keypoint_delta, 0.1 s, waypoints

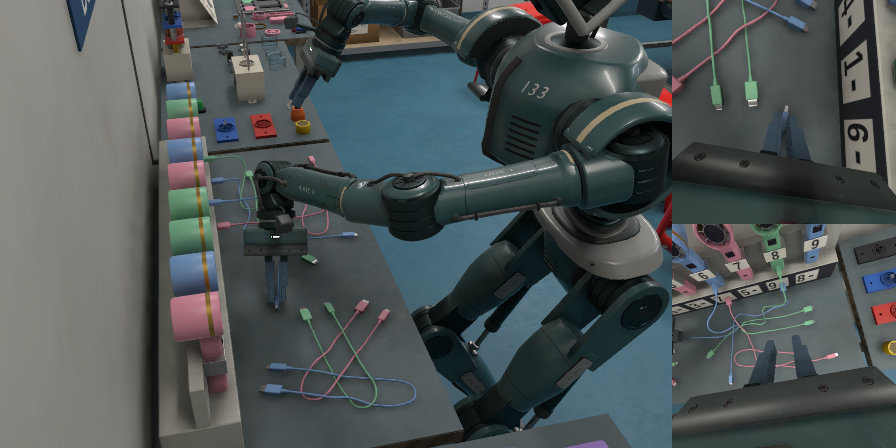R -88 571 1286, -51 86 -11, -22 0 98, 23. L -111 769 883, 0 85 -52, -100 -1 -2, 8. Base. Camera 791, 0 57 82, 100 1 0

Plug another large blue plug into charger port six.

R500501500499499499498499499 L506506500501500500491500500 B500500500
